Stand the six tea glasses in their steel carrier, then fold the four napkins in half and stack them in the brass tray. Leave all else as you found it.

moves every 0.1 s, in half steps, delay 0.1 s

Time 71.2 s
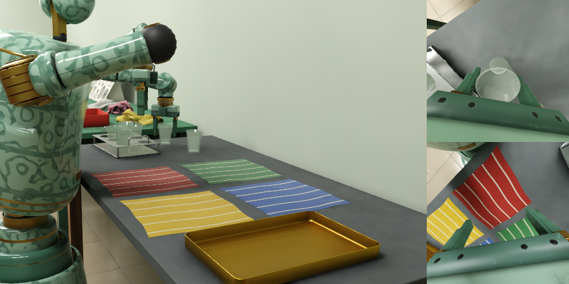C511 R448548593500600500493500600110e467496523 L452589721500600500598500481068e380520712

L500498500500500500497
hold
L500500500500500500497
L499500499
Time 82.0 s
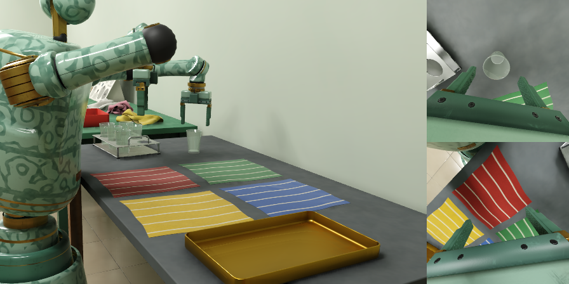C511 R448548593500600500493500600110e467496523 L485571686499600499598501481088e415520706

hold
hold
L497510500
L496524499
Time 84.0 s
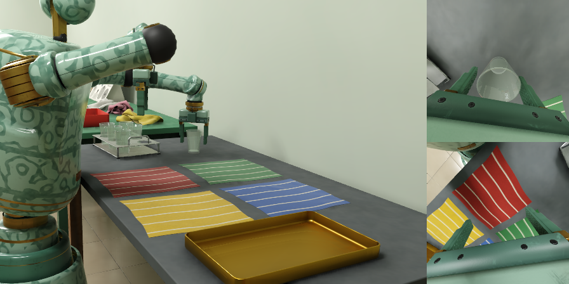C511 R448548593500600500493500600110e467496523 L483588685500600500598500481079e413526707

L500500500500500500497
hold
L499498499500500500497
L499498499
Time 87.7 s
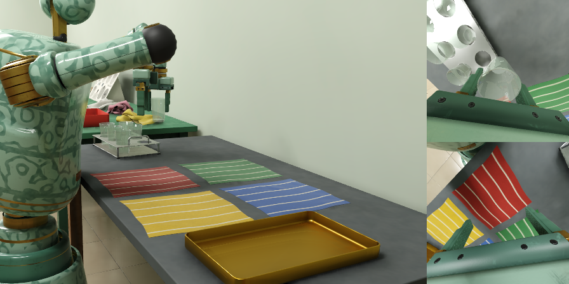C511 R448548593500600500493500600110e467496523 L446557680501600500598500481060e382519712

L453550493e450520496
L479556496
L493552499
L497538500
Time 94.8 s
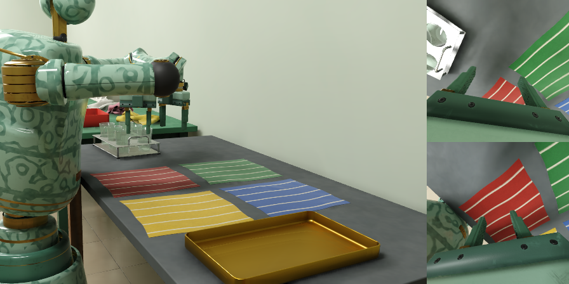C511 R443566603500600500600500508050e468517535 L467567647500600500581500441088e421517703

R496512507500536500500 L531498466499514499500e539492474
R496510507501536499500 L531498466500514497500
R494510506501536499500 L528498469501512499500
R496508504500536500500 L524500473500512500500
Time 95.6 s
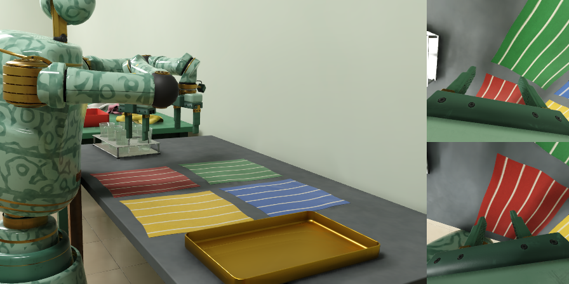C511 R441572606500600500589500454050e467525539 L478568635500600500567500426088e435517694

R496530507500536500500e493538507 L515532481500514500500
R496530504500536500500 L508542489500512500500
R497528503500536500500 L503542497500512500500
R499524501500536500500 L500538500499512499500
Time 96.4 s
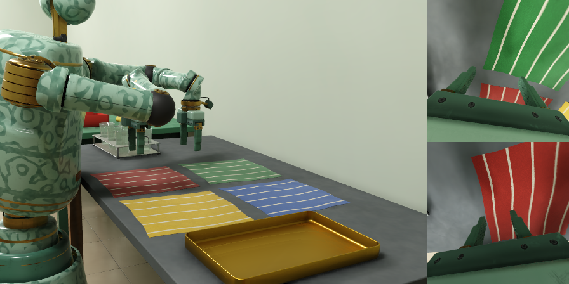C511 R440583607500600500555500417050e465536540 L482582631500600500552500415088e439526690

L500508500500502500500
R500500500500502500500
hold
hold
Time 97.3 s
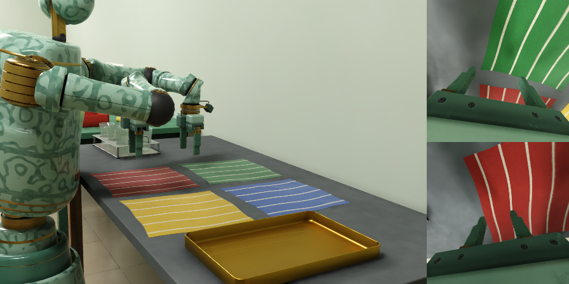C511 R440584604500600499550500413050e464536536 L481584629500600499550500413088e438527687

B484454500
B484454501
B485458500
B488467500
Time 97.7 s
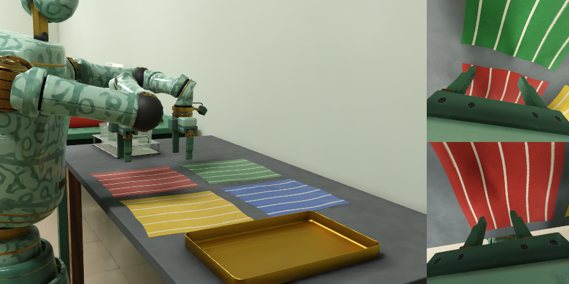C511 R434584584500600500550500413050e459536517 L476584608500600500550500413088e433527667

B493481500
hold
hold
R500500503
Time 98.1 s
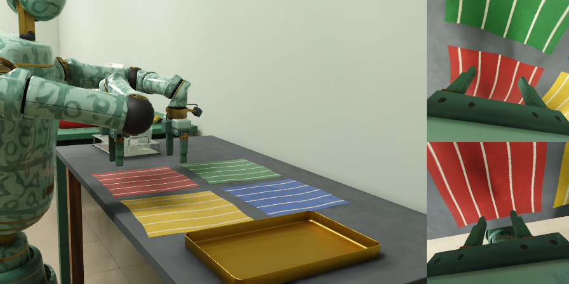C511 R431584574500600500550500413050e456536507 L473584598500600500550500413088e430527658

hold
hold
hold
R497510500 L499510499500500500497
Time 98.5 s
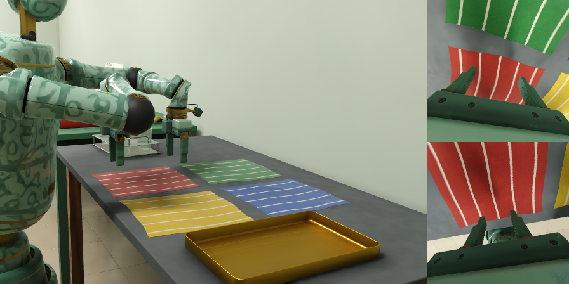C511 R431584575500600500550500413050e456536507 L473584599500600500550500413088e430527658

R494520500 L496520496
R492532503 L494534494500502500497
R490542504 L494542494
R490542504500502500500 L496540493500500500497
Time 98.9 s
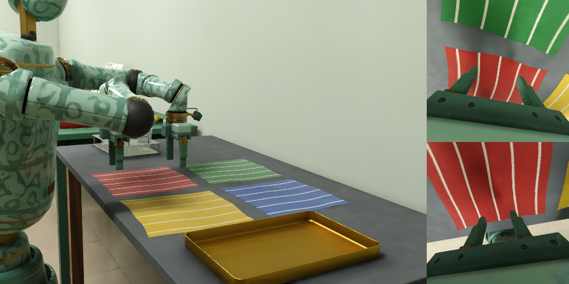C511 R431588575500600500550500413050e455539508 L472588598500600500550500413082e430530658

R493534504e497506503 L496532493
R494524503 L494524494500502500497
R496516501 L496518499
R497508500 L499510499500500500497
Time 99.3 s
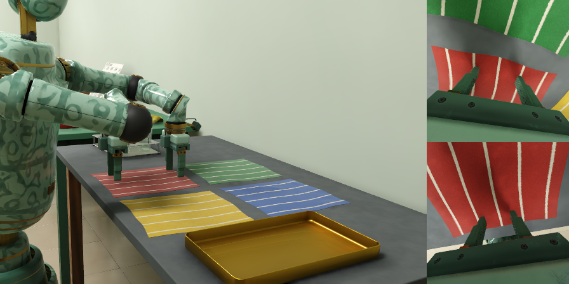C511 R429596576500600500549500413050e454541508 L472595597500600500549500413076e430534657

R499502499
L499498499500500500497
hold
L499498501500500500497
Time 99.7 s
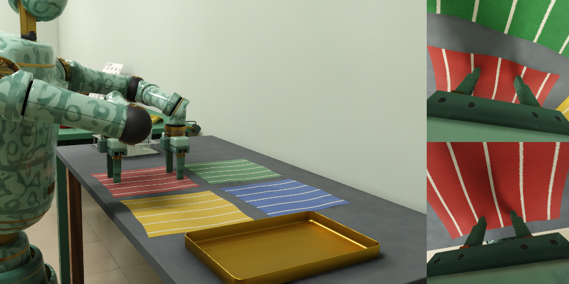C511 R429597576500600500549500413050e454542508 L472597597499600500549500413070e430535656

hold
L500500500501500499497
R500500500
R500504500 L499502499500500500497
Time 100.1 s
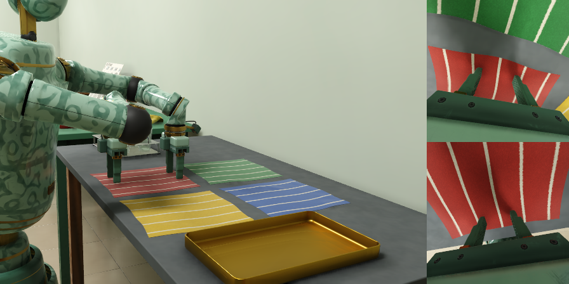C511 R429597576500600500549500413050e454542508 L472597597500600500549500413064e430535656

L499504499
R499504499 L499506499500500500497
R499506499 L500506500
L499506501500500500497
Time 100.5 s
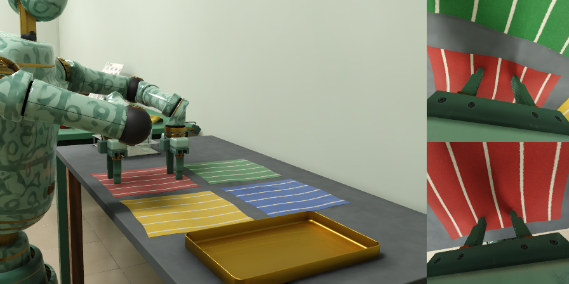C511 R429598576500600500549500413050e454543508 L472598597500600500549500413058e430535656

R500504500
R499506501 L499506501500500500497
R499506501
R500504500 L497506503501500501497
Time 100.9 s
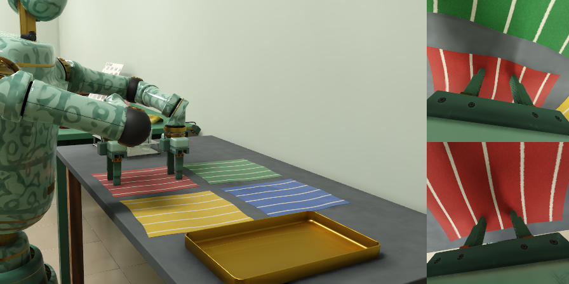C511 R429599576500600500549500413050e454544508 L472598597501600499549499413052e429536657

R501504501
L497504503
hold
L497506503
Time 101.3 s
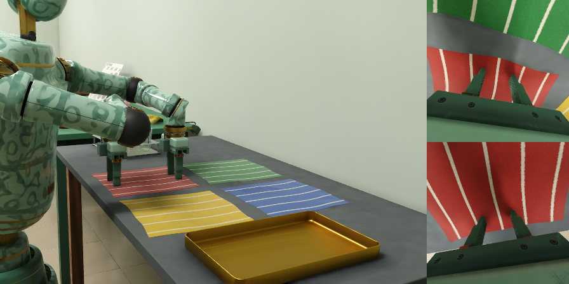C511 R429599576500600499549500413050e454544508 L472598597501600499549499413050e430536657

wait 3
R500504500499500499500 L497506503500500500500
R500504500497500497500
L497506503499500501500
hold
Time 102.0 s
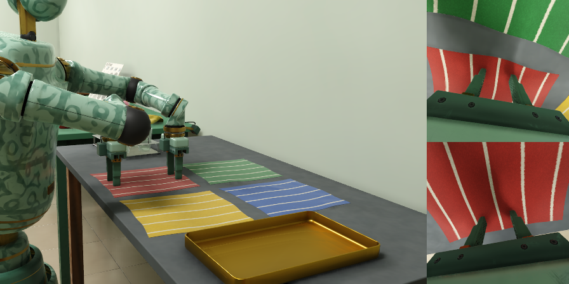C511 R429599576501600498549498413049e454543509 L472598597501600499549498413049e429536657

hold
hold
L499504501
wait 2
R500506500500500500496 L499504501500500500496
hold
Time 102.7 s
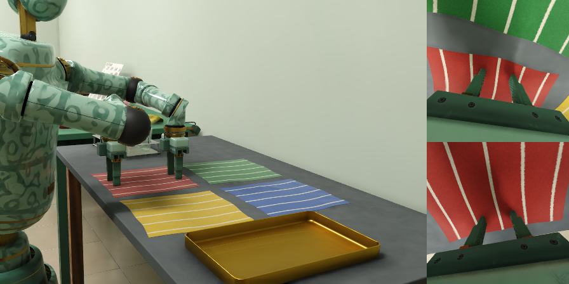C511 R429599576501600499549499413049e454543509 L472598597501600499549498413049e429536657

R501504499500500500496 L499506501501500501496
L499506501501500501496
R501504499500500500496
L497504503500500500496
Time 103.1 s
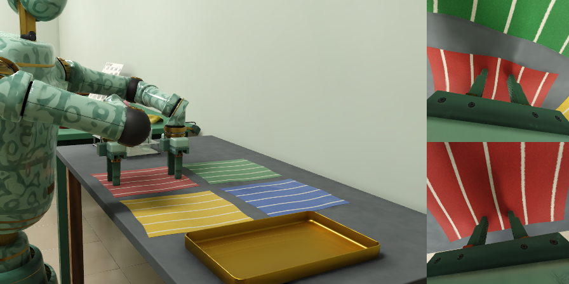C511 R429599576500600500549500413039e454543509 L472598597501600499549499413042e429536657

R500506500499500499496
L499506501501500501496
R501504499500500500496
L499506501500500500496
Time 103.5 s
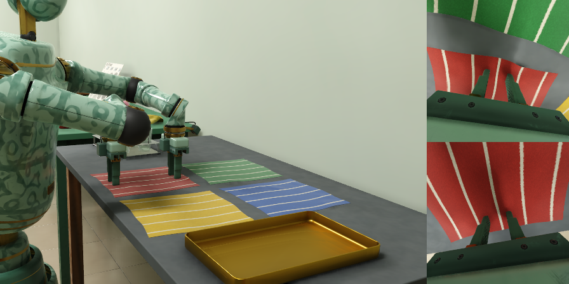C511 R429599576501600499549499413031e454543509 L472598597501600499549499413034e429536657

R501506499500500500496
L499506501501500501496
R500504500499500499496
L499504501500500500496
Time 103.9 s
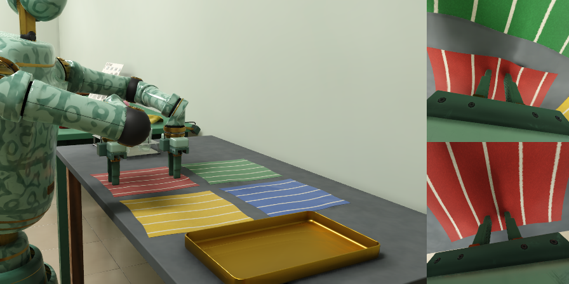C511 R429599576501600500549499413024e454543508 L472598597501600499549499413027e429536657

R501504499500502500496
R501506499 L499506501501500501496
R501506499499500501496
L499506501500500500496
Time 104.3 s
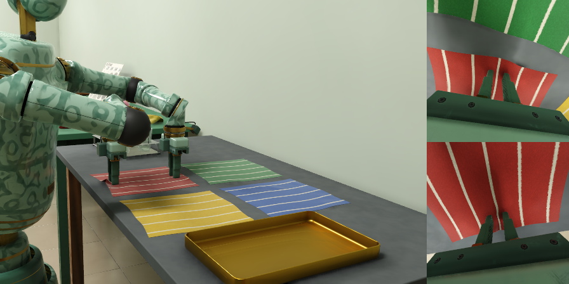C511 R429599576501600500549499413017e454543509 L472598597501600499549499413020e429536657

R500504500500500500496
L499506501501500501496
R501504499499500499496
L499504501500500500497
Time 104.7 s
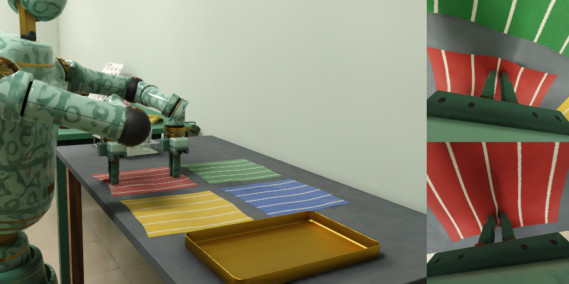C511 R429599576500600500549499413010e454543509 L472598597501600499549499413013e429536657

R501504499500500500497
L499504501500500500497
R501504499500500500497
L499504501501500501497
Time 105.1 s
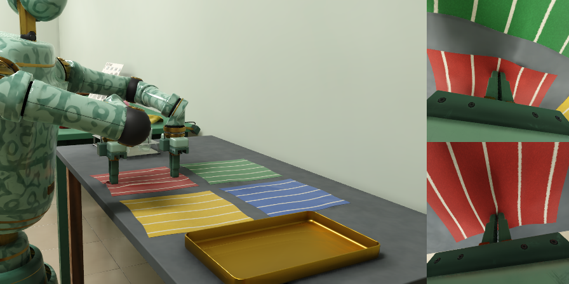C511 R429599576500600500549499413001e454543509 L472598597501600499549499413004e429536657

hold
hold
hold
R500504500500500500505
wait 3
R501500499 L499502501
R501496499 L499496501
R499490499 L499490501
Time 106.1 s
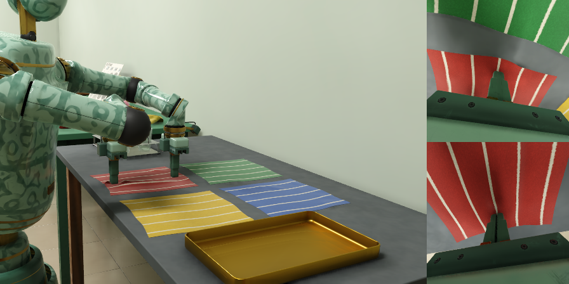C511 R429599576500600500549499413001e454543509 L472598597501600499549499413000e429536657

R497484500 L499484499
R497482500 L499482499
R500486500 L499484499
R500490500 L500490500
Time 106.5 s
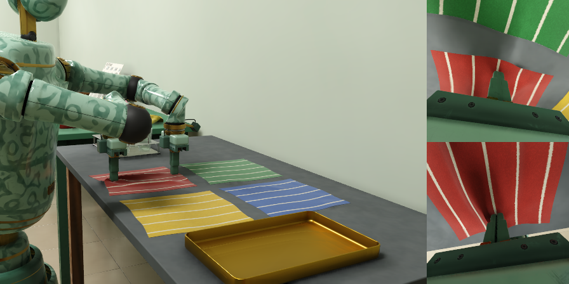C511 R429596576500600500549499413001e454541509 L471595597501600500549499413000e430534657

R499492499 L500494500
L500496500
hold
hold
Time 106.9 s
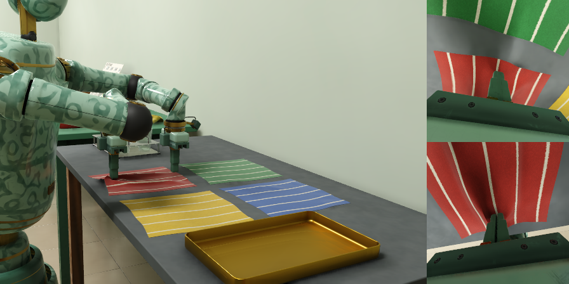C511 R429595576500600500549499413001e454540509 L472594597500600500549499413000e430533657

L496504499500500500540
L492508500500500500540
L490508499500500500540
L491506497500500500540
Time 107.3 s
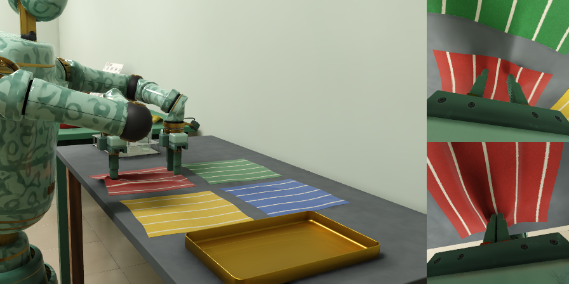C511 R429595576500600500549499413001e454541509 L471595597500600500549500413050e429534657

L494504497500500500536
hold
L500500500
hold
hold
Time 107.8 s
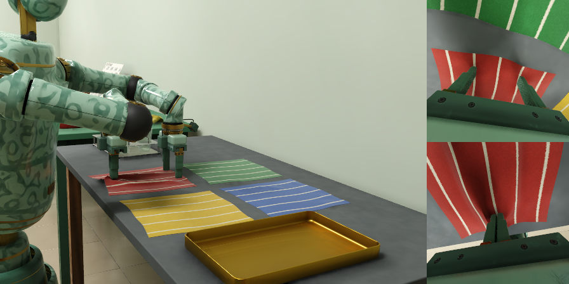C511 R429595576500600500549499413001e454541509 L470596597500600500549499413086e429534657

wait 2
L499502499
L499506499
L500506500
L499506501
L499506501
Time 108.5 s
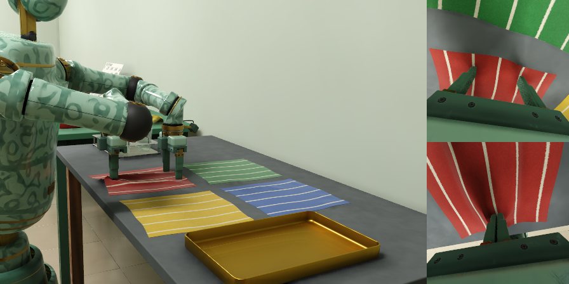C511 R429595576500600500549499413001e454541509 L470597597500600500549499413086e429535657

L499506499
L499506499
L500506500
L499506501
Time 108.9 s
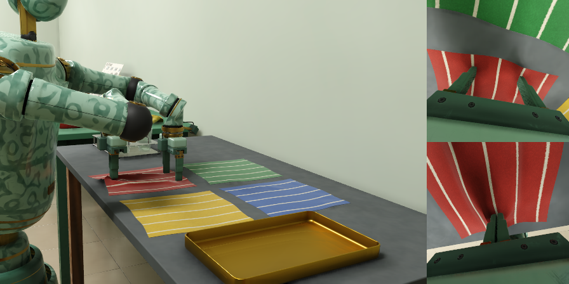C511 R429595576500600500549499413001e454541509 L470598597501600499549499413085e429536657

hold
hold
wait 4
L500506500500500500496
hold
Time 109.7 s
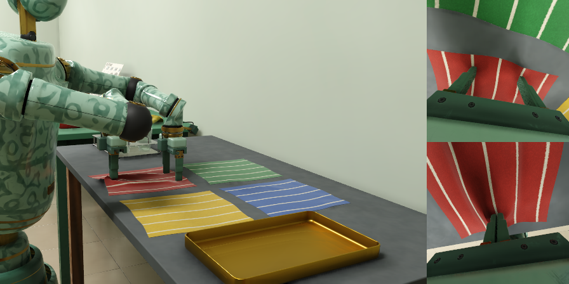C511 R429595576500600500549499413001e454541509 L470598597501600499549499413085e429536657

L499506501500498500496
L499506499500500500496
L499504499500500500496
L499504499499500501496
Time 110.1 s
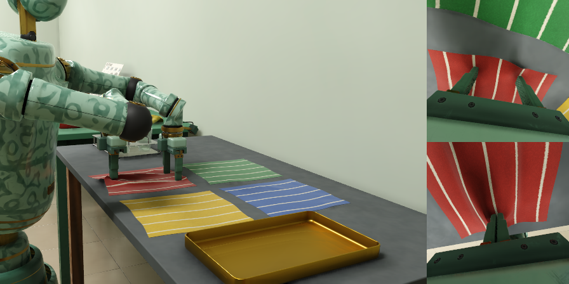C511 R429595576500600500549499413001e454541509 L470598597501600499549499413077e429536657

L497506500499500501496
L497506500500500500496
L499506499500500500496
L499504499500500500496
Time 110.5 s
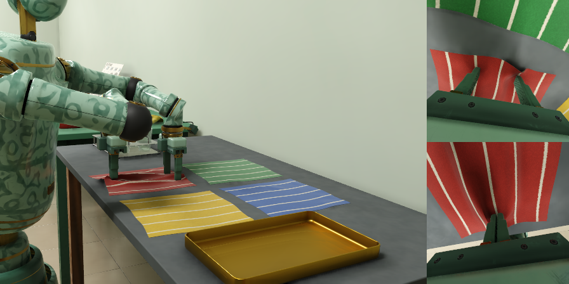C511 R429595576500600500549499413001e454541509 L470598597501600499549499413070e429536657

L499504499500500500496
L500506500499500501496
L499506501499500501496
L499506501500500500496
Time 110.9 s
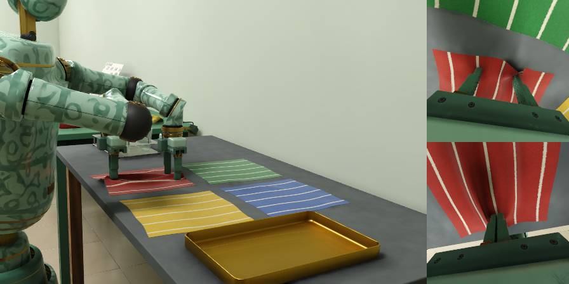C511 R429595576500600500549499413001e454541509 L470598597501600499549499413063e429536657

L499504499500500500496
L499504499500500500496
L499506499500500500496
hold
